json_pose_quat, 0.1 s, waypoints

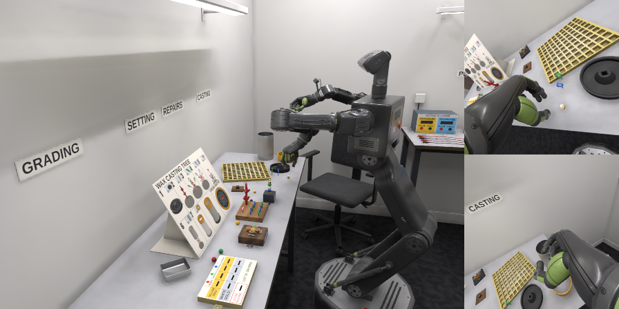R 509 -99 319, 28 77 -57, 94 -35 -1, 8, tips 18 30 106, 18 64 107, 6 43 74, -10 40 66, -21 39 59. L 385 159 86, 0 2 -100, -71 -71 -1, 24, tips 15 -28 125, 23 -67 125, 6 -67 125, -10 -40 66, -22 -39 60. Base. Camera -376 1607 697, 59 -74 -32, -79 -61 -3
{"right": {"position": [0.509, -0.099, 0.319], "rotation": [0.266, -0.729, -0.505, -0.378], "gripper": 0.008, "thumb": [0.018, 0.030, 0.106], "index": [0.018, 0.064, 0.107], "middle": [0.006, 0.043, 0.074], "ring": [-0.010, 0.040, 0.066], "little": [-0.021, 0.039, 0.059]}, "left": {"position": [0.385, 0.159, 0.086], "rotation": [0.007, -0.924, 0.383, 0.005], "gripper": 0.024, "thumb": [0.015, -0.028, 0.125], "index": [0.023, -0.067, 0.125], "middle": [0.006, -0.067, 0.125], "ring": [-0.010, -0.040, 0.066], "little": [-0.022, -0.039, 0.060]}, "base": [0.000, 0.000, 0.000]}

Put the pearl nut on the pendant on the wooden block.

{"right": {"rotation": [0.265, -0.725, -0.512, -0.377], "index": [0.018, 0.063, 0.107]}, "left": {"position": [0.385, 0.159, 0.058], "rotation": [0.006, -0.922, 0.386, 0.001], "index": [0.024, -0.067, 0.125], "little": [-0.021, -0.039, 0.060]}}
